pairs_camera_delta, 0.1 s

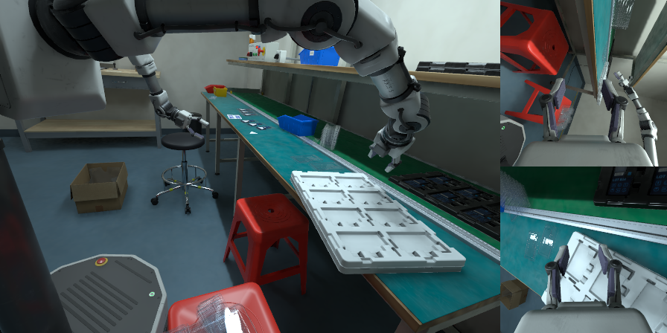R 393 -20 686, 23 43 87, 53 70 -49, 50. L -223 -171 1092, 87 49 -3, 42 -78 -46, 62. Camera 1104, 8 -91 -41

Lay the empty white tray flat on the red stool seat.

R: position x=-10 y=+52 z=-56 rotation rx=-9.0 ry=-1.8 rz=+9.5 | L: position x=+23 y=+19 z=-11 rotation rx=-2.4 ry=+1.8 rz=-7.0
